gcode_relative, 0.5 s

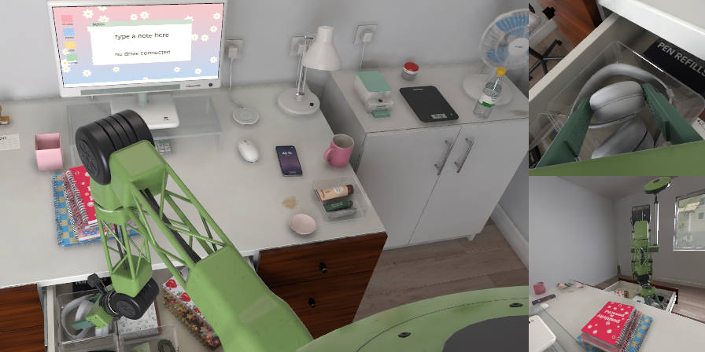R 817 151 699, 54 40 -74, 58 -81 -1, 73. Camera -92 406 2132, 53 -49 -69, -58 -81 12

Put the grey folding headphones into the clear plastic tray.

G91 G1 X0.3 Y-0.2 Z-1.0 A0.0 B0.0 C0.0 S84.4
